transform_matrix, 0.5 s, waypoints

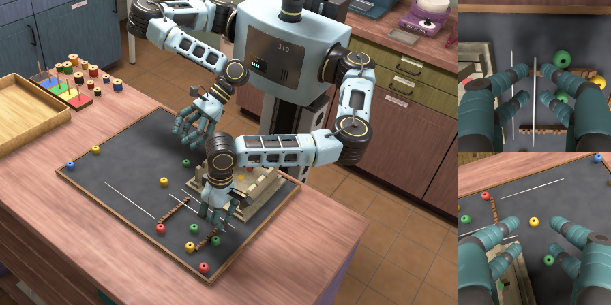R 457 -39 141, 73 -17 -67, -30 -95 -9, 32, tips 19 -24 131, 19 24 131, -19 24 131, -19 -24 131. L 558 162 54, 0 5 -100, 100 1 0, 12, tips 19 14 132, 19 -14 131, -19 -14 131, -19 14 131. Base. Camera 1174 576 949, -62 -41 -67, -61 79 8
right matrix: 0.619 -0.299 0.726 0.457 -0.264 -0.950 -0.167 -0.039 0.740 -0.089 -0.667 0.141; gripper: 0.032; thumb: 0.019 -0.024 0.131; index: 0.019 0.024 0.131; middle: -0.019 0.024 0.131; ring: -0.019 -0.024 0.131
left matrix: -0.006 1.000 0.000 0.558 0.999 0.006 0.047 0.162 0.047 0.001 -0.999 0.054; gripper: 0.012; thumb: 0.019 0.014 0.132; index: 0.019 -0.014 0.131; middle: -0.019 -0.014 0.131; ring: -0.019 0.014 0.131
base: 0.000 0.000 0.000

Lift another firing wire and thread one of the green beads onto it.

right matrix: 0.610 -0.175 0.773 0.442 -0.107 -0.985 -0.139 -0.055 0.785 0.002 -0.619 0.070; index: 0.019 0.025 0.131; middle: -0.019 0.025 0.131; ring: -0.019 -0.025 0.131
left gripper: 0.011; index: 0.019 -0.014 0.132; middle: -0.019 -0.014 0.132; ring: -0.019 0.014 0.132
